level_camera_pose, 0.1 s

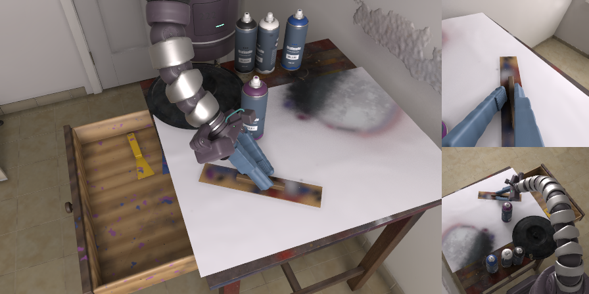R 102 720 496, 63 71 -33, -26 -21 -94, 22. Camera 1524, -1 76 65, 100 1 0
R525680374563571467474479406022

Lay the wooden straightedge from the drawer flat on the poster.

R525677373563571467474479406028
